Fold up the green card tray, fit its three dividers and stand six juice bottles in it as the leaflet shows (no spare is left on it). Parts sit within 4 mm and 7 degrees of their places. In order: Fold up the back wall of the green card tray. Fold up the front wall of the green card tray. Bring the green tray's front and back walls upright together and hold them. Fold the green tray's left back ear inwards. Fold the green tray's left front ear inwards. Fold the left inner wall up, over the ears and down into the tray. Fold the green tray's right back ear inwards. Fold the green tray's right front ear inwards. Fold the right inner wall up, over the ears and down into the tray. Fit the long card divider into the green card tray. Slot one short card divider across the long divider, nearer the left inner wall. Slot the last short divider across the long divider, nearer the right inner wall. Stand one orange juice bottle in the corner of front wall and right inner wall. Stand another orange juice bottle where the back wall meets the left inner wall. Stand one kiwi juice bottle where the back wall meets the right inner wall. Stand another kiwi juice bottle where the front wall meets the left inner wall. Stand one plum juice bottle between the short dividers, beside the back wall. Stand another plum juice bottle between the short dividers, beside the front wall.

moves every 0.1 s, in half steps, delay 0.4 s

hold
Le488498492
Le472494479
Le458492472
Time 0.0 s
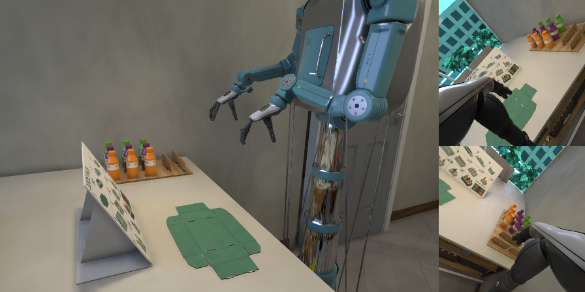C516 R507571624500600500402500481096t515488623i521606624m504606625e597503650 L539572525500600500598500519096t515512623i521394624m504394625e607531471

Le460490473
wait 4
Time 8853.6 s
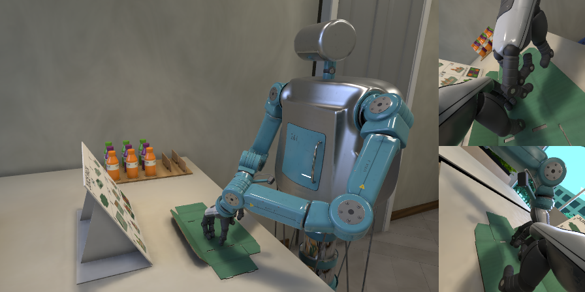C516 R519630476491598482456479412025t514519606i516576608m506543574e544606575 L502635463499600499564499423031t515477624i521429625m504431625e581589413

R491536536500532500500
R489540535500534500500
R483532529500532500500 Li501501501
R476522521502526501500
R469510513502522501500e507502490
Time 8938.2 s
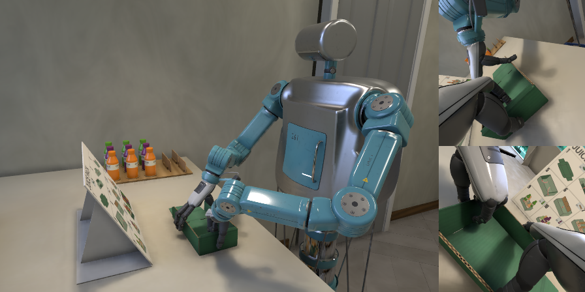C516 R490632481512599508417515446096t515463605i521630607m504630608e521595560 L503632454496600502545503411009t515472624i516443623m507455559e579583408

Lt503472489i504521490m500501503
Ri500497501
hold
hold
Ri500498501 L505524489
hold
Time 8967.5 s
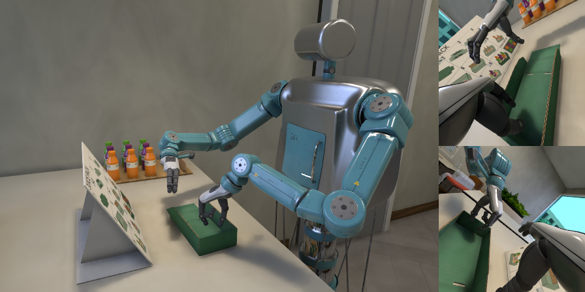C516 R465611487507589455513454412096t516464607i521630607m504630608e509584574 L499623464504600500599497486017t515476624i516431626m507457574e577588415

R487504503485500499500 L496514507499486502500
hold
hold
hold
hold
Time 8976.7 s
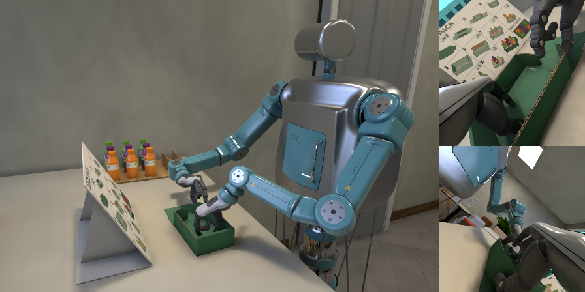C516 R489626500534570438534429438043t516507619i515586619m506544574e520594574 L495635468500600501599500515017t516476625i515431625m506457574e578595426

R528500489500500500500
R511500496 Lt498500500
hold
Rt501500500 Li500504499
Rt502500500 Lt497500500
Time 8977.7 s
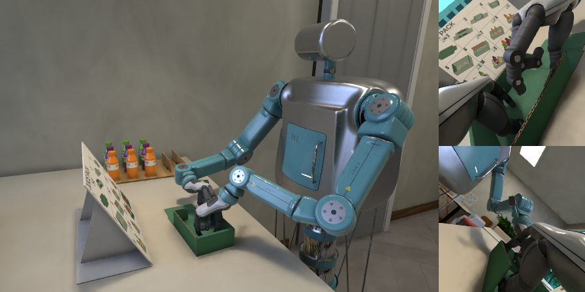C516 R497626487534571438534429438042t514507619i515586619m506544574e524598571 L495636468499600501599500515017t516476624i515431625m506457574e578595426

hold
Rt502500500 Li500503500
hold
R490500502t501504495i500495493
R472500511t500505492
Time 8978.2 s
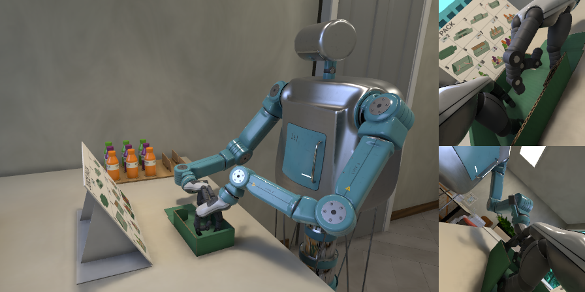C516 R496626487534571438534429438042t515508618i515586619m506544574e524597571 L495635468499600501599501515017t516476624i515431625m506457574e578595426

R454498520t500505492i500496492 Lt496500500
R442498527t500505493i500497493
R435496537505500503500t500503498i500499498
R433494549513500506500t500505499i500495499m500500499
R436494557520500510500t500501499i500499499m501500500 Li500502499
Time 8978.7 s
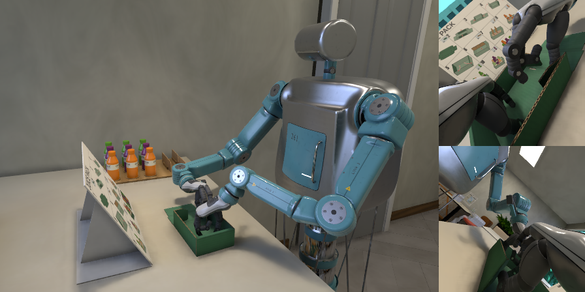C516 R493626489534571438534429438035t515512612i515581613m506544574e522597570 L495635468499600501599501515017t516476624i515431625m506457574e578595426

R443502556523502512500t501503499i501496499m500500499
R453512550527502513500t501507498i501493498m500500497e474468525
R461522546530502515500t501500499i500500499m499500500
R468526542531502518500m500500501
R470530541531504518500t500496500 Li500504501
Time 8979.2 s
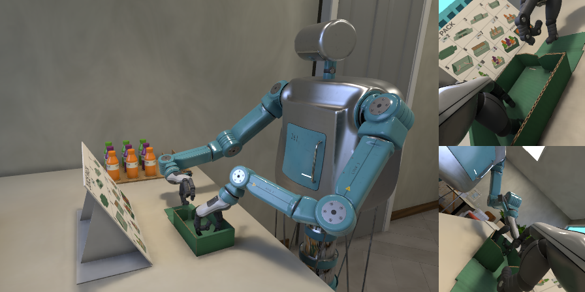C516 R477625501530578445537437432028t515517608i516577609m507544574e513588570 L495636468499600501599500515017t515476624i515431625m506457574e578595426

R473528536529504514500
R478522527521502511500 Li501504501
R486514515514500507500
hold
R497504501
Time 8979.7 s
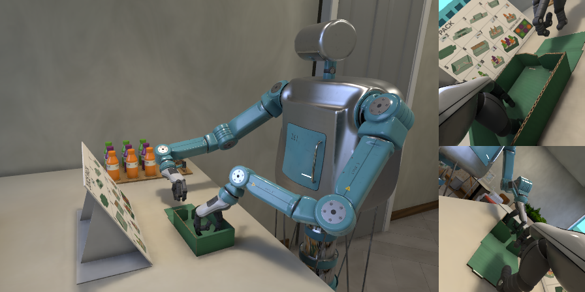C516 R468631514516593467542463417027t516517607i516576607m506544574e508582576 L495636468500600501599500515017t515476624i515431625m506457574e578595426

R498502499 Li500502500
hold
R498502499
R509508504502500501500 L511540492
R521516513504500502500 L511542492
R526524515505502503500 L512542495t496500501
R523526516 L511544496
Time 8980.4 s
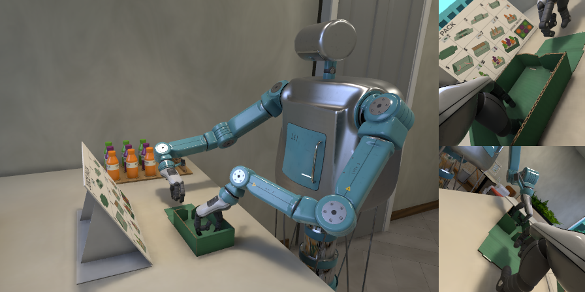C516 R465634518512596475544472414028t516517607i516577607m506544574e507581577 L495635468499600501599501515017t515476624i515431626m506457574e578595426

R519522507503500499500 Li501501500
R513516497 L508544497
R508510488 L507544499
R509506482 L506544501
R506506483 L507544504t497500500
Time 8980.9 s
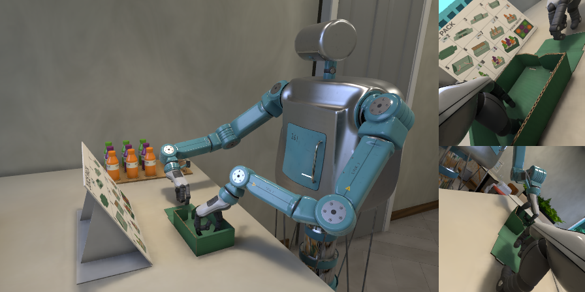C516 R470637520510597478543475413028t516517607i516577607m506544574e512584583 L495635468499600501599501515017t515476624i515431626m506457574e578595427

R504506487 L507544504i501500500
Lt499500499
Lt501499499i501499500
R503508490t500503499 Lt502499500i501498501
Lt503498500
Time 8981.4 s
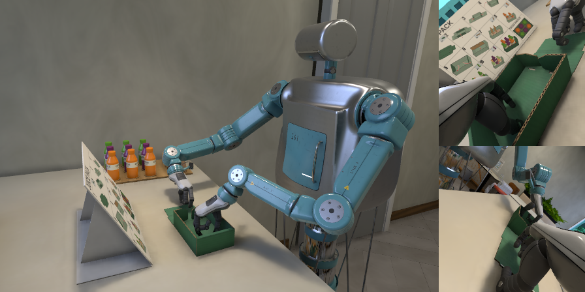C516 R473639519510597479543477413029t516516607i516577607m506544574e513585584 L495635469501600501599499515017t513476625i515432625m506457574e577595428

Li501497501
R504508488t500504499 L509542500t504497500
R505506485 L507542504t505497501i501496502
R507502481 L505542507i500496502
R510494480 Lt506496501i500495502
R511484479t499506498
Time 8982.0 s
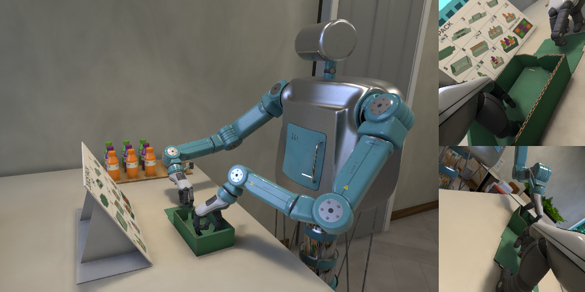C516 R473639519510597479543477413030t516515607i516577607m506544574e513585584 L495636469500600500599500515018t512477624i515433624m506457574e576595428

R510472476 Lt509494500i501493502
R513468471496498498500t500509496 Lt510494500i501492502
R515468465t500510495 L509544500t511493500i500492502
R516472463 L510544498t512493500i500492502
R513478469t499508496 L511544496t512493500i500491502
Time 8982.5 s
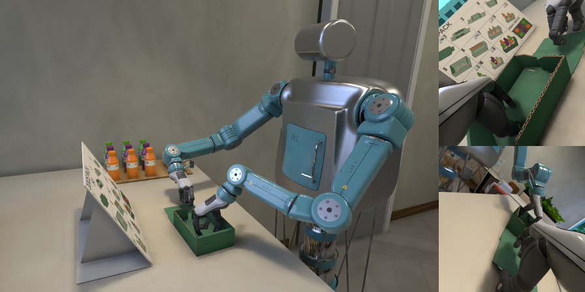C516 R474636518510597480543478413032t516513609i516577607m506544574e513585584 L494636469501600500599499515018t510478625i515434625m506457574e576595428

R502486479 L512544495t513493499
R479486496497500496500t499501499 L511544492
R462488512494500495500t499499500 L511544492t511495499i499492501
R457502519489500495500t499497501 L511542492t504498500i498491501
R465512516489500495500t500496501 L511540492t496503500
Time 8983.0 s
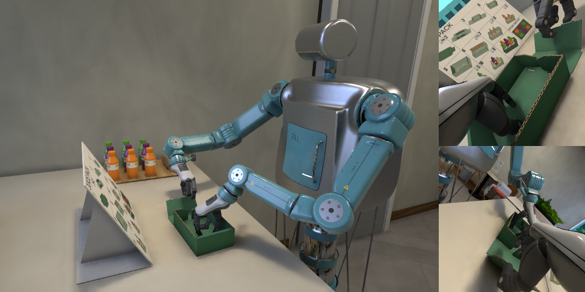C516 R476628514510597479544477413024t516521605i516577607m506544574e513584585 L495635469500600500599500515017t512476625i516432626m506457574e577595428

R480510508t500495502 Lt495505501
Lt493506501i498491501
Lt492507501
Lt490508501
Lt490509501
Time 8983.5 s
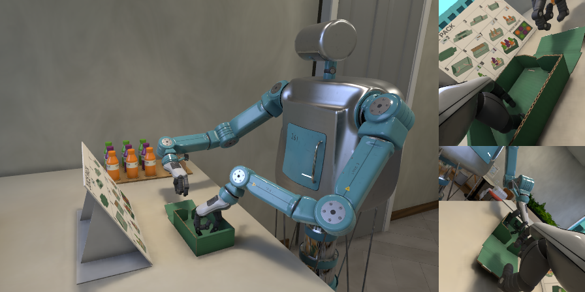C516 R469627516514595472543469415024t516521605i516577607m506544574e510582582 L495636469498600501599502514011t523470624i516431625m506457574e578595427

Rt501498504i499503505 Lt491509501
Rt502492512i498511514 Lt491509501
Rt500482516i499521516 Lt491510501
Rt498474513i500523511 Li499491502
Rt499479506i501514504 Lt492510501
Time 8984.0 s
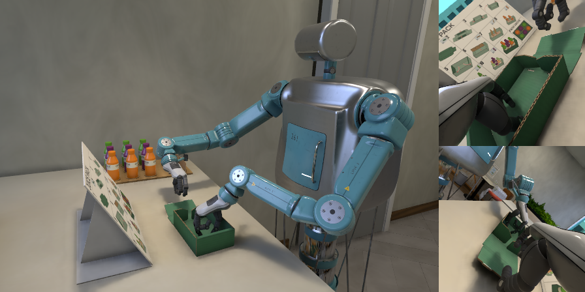C516 R469627517514595472543469415027t516518606i516577607m506544574e509582581 L495636469499600501599501515013t518472624i515431625m506457574e578595427

Rt501488501i501506500 Lt492511501i499490502
Rt500495499i501502499
Lt494510501
Rt499502501i500497501
R494506499495498497500t499508501i499493500
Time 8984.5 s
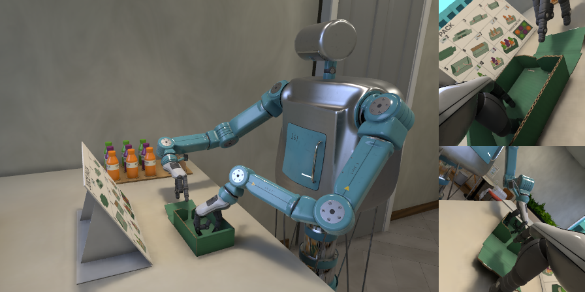C516 R469627517514595472543469415068t515490624i515603624m506544574e509582581 L495636469499600501599501515015t514474624i515431625m506457574e577595427

R489510499487498494500t500511501i500489500 Lt495510501
R487516500481496488500t500513501i500489500
R485518499476496486500t500512500i500496500 Lt496510501i499489501
R489516495477496488500t500505500i500495500
R496510489482498491500t500504500
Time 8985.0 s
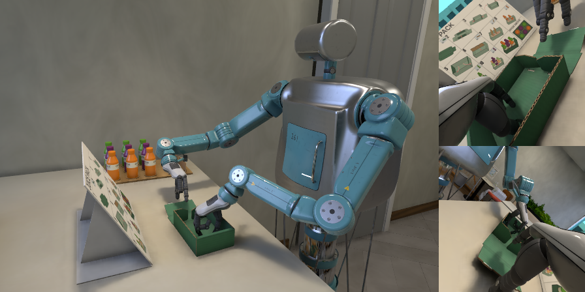C516 R468627517515594470543466416062t515493624i515597626m506544574e509582581 L495636469499600501599501515016t514475624i515431625m506457574e577595427

R505506480483500489500t500505500i500494500 Lt497510501
R511504474479500487500t500501500i500499500 Li498489502
R512502472479500487500t500504500i500495500
R508500475482500491500t499500500i500501500e480468443 Li498488502
R509496478486500493500e479462445 Lt498510502
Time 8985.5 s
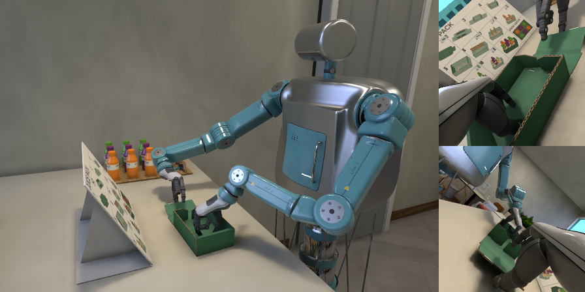C516 R467630515525585453541447426045t516505625i515587625m506544574e505580570 L495636469500600501599500515016t514475624i515431625m506457574e577595428

R509490478490500493500i500503500e496494480
R506484479492498494500e521532526 Lt499509501
R504474482e533550550
R507464481t500501500e532546552 Lt500510501i498488501
R511458474e529534541 Li498487501
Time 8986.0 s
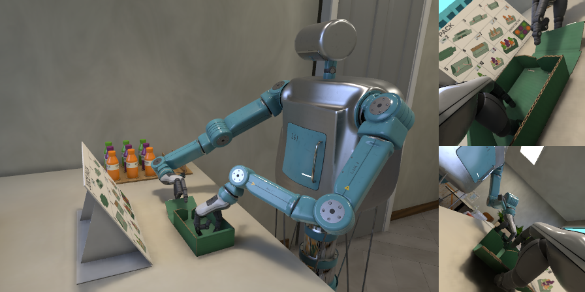C516 R470629509531574440535433435042t515507625i515585626m506544574e502574558 L495635469499600501599501515017t513476624i515432626m506457574e577595427

R517456466e523526530
R521458459t501504500e521520517 Lt501509501
R523466454t501505500e521520504
R524476452e517518493
R520484456t501505500 Lt502509501
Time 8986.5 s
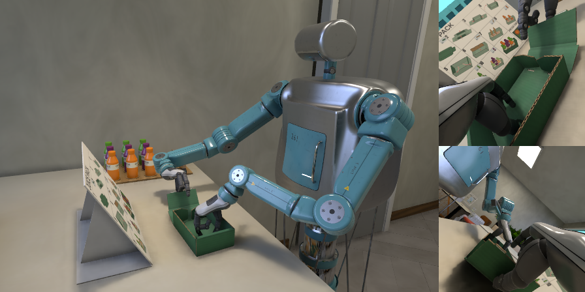C516 R474620503534571438535430438046t514504624i515586625m506544574e508583567 L495635469499600501599500514017t513476625i515431626m506457574e577595427

R514492467t501504500 Li498486500
Li497486500
R498502495t501503500 Lt502509501
Rt501502500 Lt502509501
Li498489501
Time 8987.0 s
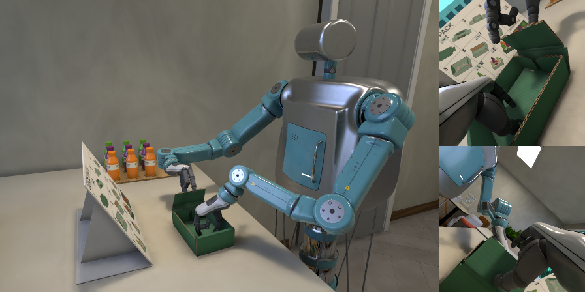C516 R480612492534571438534430438042t515507624i515586625m506544574e512588568 L495635469500600501599500514017t514476625i515431626m506457574e577595427

R496502500t500504500i500498500 Li498490501
R487496516t500509500i500492500
R475490537t500512500i500488500 Lt503509501
R465490556502502501500t500511500i500488500 Li498491501
R462494566505504503500t500501500i500492500 Li498491502
R459500573511506505500t500501499i501497499m500500499 Li498492502
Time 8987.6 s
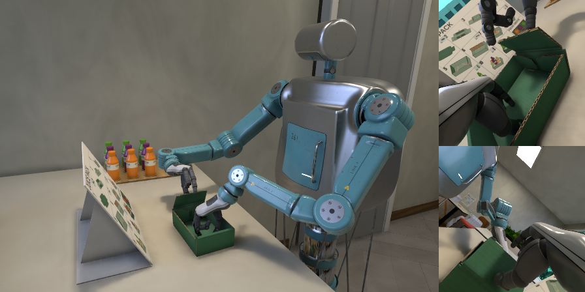C516 R480612491534571438534429438041t516509624i515586625m506544574e513588568 L495636469500600501599500514018t514476624i515429625m506457574e577595427

R460508576515506505500t500507499i501493499m500500498 L511540492
R460516576517508506500t500509499i501492499m500500497
R461522572516508508500t499499501i499500501m500500501 Lt502506501
R468536560511508505500t500501501i499501501
R476552544505508503500t500507499i500493498m500500501 Lt502505501i498492501
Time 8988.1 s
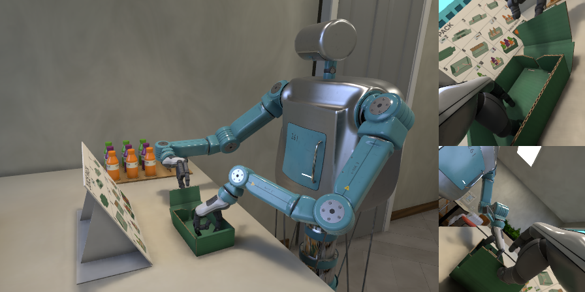C516 R472609506530574440534433434024t516518624i515572625m506544574e510585575 L495636469499600501599500514019t515478624i515430625m506457574e577595427

R487562518498502499500t500501500i500499500m500500501
R496560494491496496500t500501500 Lt502504502i499493501
R508542470488492492500
R516522459488490492500 L507540495t502503501
R522510448487490494500 L506542496
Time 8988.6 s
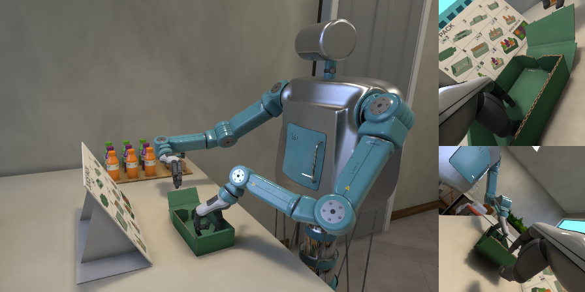C516 R464617523523581446532441426016t515525624i515568625m506543574e508581581 L495635469499600501599501514020t515478624i515429626m506457574e578595427

R523502445489490495500 Li499494501
R521496450493492496500 L508542497t502502501
R516490459 Li499494501
R516490463i499501500 Lt502501501
R519492462 L508542497t502501500
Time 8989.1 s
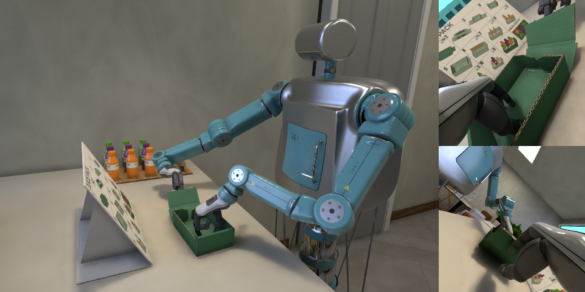C516 R468626516530573439533432435015t515526624i516568626m506543574e503576565 L495635469500600501599500514020t515478625i515430626m506457574e577595428

R519496458 Lt502500500
R518504460e515518501
R515510465 Li500494501
R513514471 Lt503499500i500495501
R512516472504500500500i500502500 Lt503498500
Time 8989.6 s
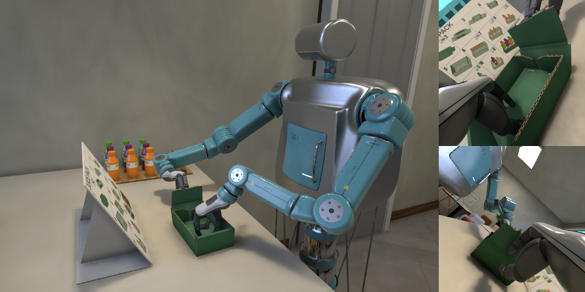C516 R473623505533571438535430438015t515526624i515568625m506543574e508584566 L495635469500600501599500515020t515478625i515430626m506457574e577595428

R511518474512500504500
R507516477518500509500 Lt503497500
R504510482525500513500i500501500
R501506485530502515500 Lt503497500
R500504487531502518500 Lt503496499i500496500
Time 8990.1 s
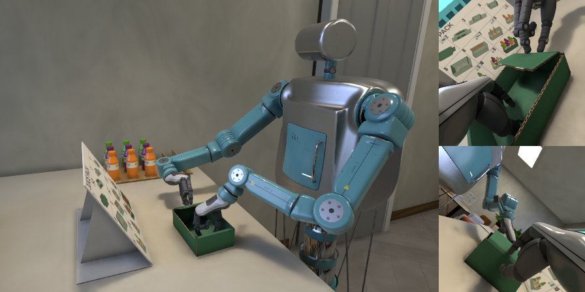C516 R478624497533571438534430438014t515526624i515567625m507543574e511587565 L495635469500600500599500515020t515478625i515430626m506457574e577595428

R500504487533500519500i500499500
R499506488534500517500i500498501 Lt503495499
R498506490534500517500t500503500i500498500
R499506493531500518500t500507499i501495499m500500498 Li501498501
R499506493531500518500m500500497 Lt503495500
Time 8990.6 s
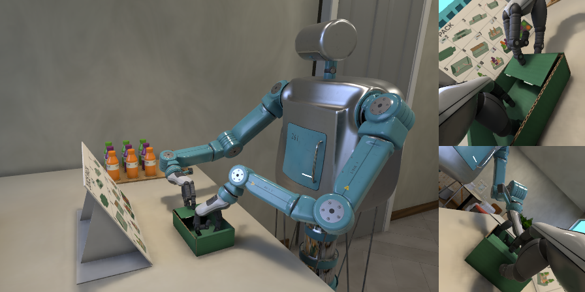C516 R479625493524586455541449424016t515526624i515570625m507543574e513589568 L495635469500600501599500515020t515478625i515429626m506457574e577595428

R499508493532500516500t500507499i501494499m500500497 Lt503494500i501499501
R500510491534500517500m500500497 Li500499502
R500510491534500517500t500504499i500497500m500500497 Li500500502
R500512491532500516500t500503499i499500500m500500497 Lt502493500
R499514493532500516500t500502499i500502500
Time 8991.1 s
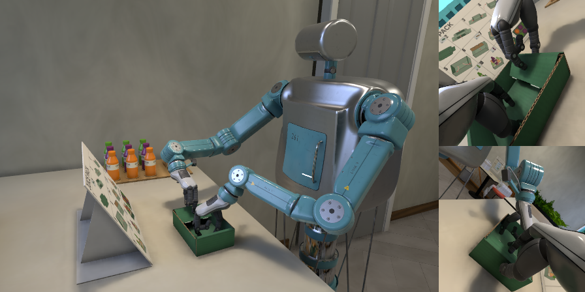C516 R480626492509598483547481414013t515527624i516568625m507544573e510586569 L495636469500600501599500515020t515478624i515429625m506457574e577595428

R501514494531500518500t500501500 Lt502493500
R500512496527500513500t500501500i500502501m500500501
R497510496520500510500m500500502 Lt502494499i501499500
R496508498511500505500m500500503 Li501500500
Lt501494499
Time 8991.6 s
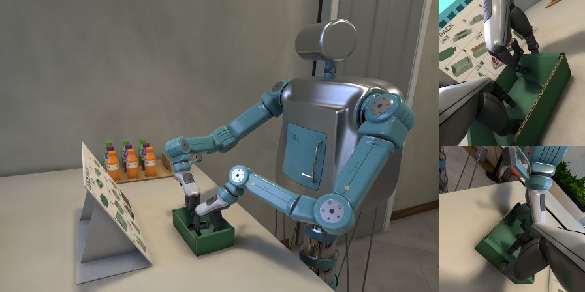C516 R480628491493599512547514413012t515528624i515566625m507544568e507582563 L495635469499600501599501515018t516476625i515430626m506457574e577595428

Rt500501500 Lt501494499
Ri499501500m500500501
Ri500501500m500500501
Rt501506499i501496499 Li500501500
R494504504t501508498i501494498
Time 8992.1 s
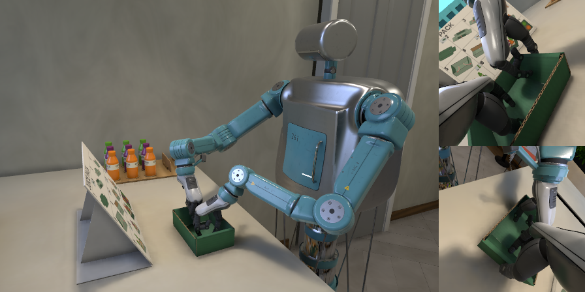C516 R480629491485595527545531416014t515527624i515568626m507543571e506580559 L495635469500600501599500515018t516476625i515429626m506457574e577595428

R493506505m500500499 Lt500494499
R493506505t500507498i500493498 L509540496i501502500
R493504505t501507499i501492499m500500498 Lt501494498
R493504505t501507499i501491499
R493504505i501491498 L508540493i501503500
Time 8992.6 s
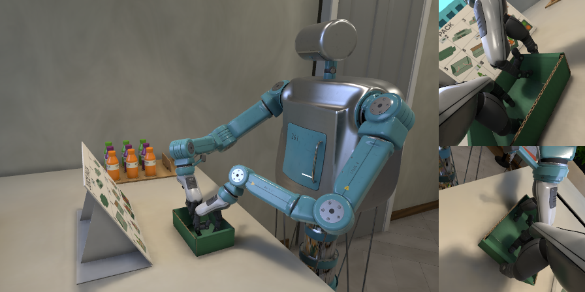C516 R480629492485595527545531416012t516529624i516568625m507543572e506580559 L495635469500600501599500515018t516476625i515429625m506457574e577595428

R495504506t500507498i501489497m500500499 L510540494t500496499
R494504508t500508498i501487497 Lt499499500
Rt501509498i502487497m500501498
Ri502486496 Lt499501501
R494506504t501509497i502484495 Lt498502501i500501501
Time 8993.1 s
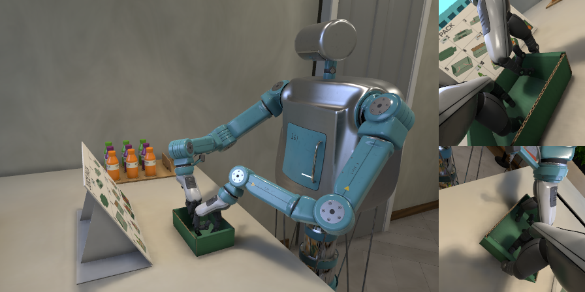C516 R479629493485595526545530416007t516533623i516567625m507543570e506580560 L495636469499600501599501515013t516472623i515431625m506457574e577595428

Rt501510497i502483495 Lt498503501
Rt501511496i503482494m500500499
Rt501512496i503482494 Lt497505501
Rt501513496i503481494 Lt497505502i499501501
Rt501514495i503480493m500500499 Lt497506502i499500501
Lt497507502
Rt502516494i504478492m500500499 Lt497508501
Lt497509501
Rt502518493i504476491m500500499 Lt497510501
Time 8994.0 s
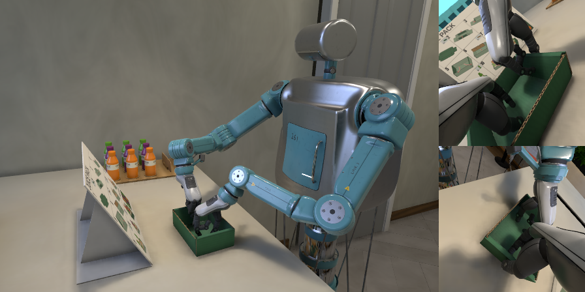C516 R479629493485595526545530416005t516535623i515566625m507544567e506580561 L494636469498600501599502515012t516471624i515432625m506457574e577595428

Lt497511501i500499500
R496504504499500497500t502519492i504474490m500500498 Lt497511501i500498500
R493502505492500494500 L514540494t497512501
R493500505484500492500t502521491i505473489
R493500505477500488500 Lt497513502i500498501
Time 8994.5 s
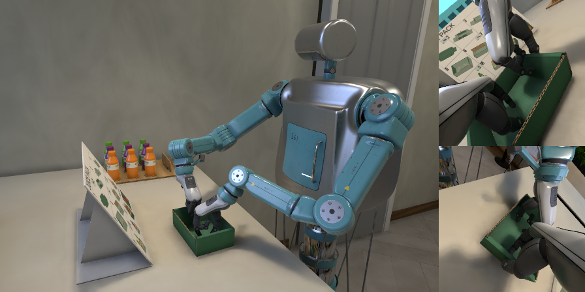C516 R479629493485595526545530416005t516535623i515566625m507544565e506580561 L494636469498600501599501515013t516472624i515432626m506457574e577595428

R494498504479500489500t502521492i505474489m500501499
R497498501485500490500i504479491 Lt496514502i500497501
R498498499491500496500t502519492
Rt502520491i504478490 Lt496515501
R499498497498500499500t502521491i504477490 Li500496501
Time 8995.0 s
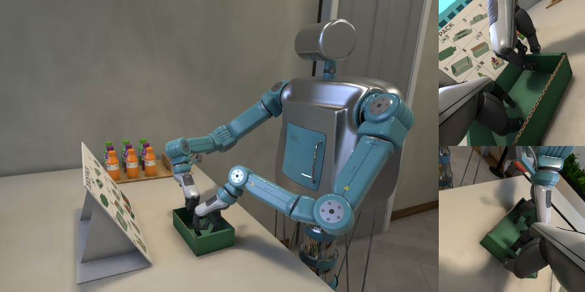C516 R479629494491598515547518414000t516539622i516558623m507544564e507582564 L494636469499600501599501515013t516473624i515432625m506457574e577595428

Lt496516501
R499500497
hold
Lt497513502
Li499495502
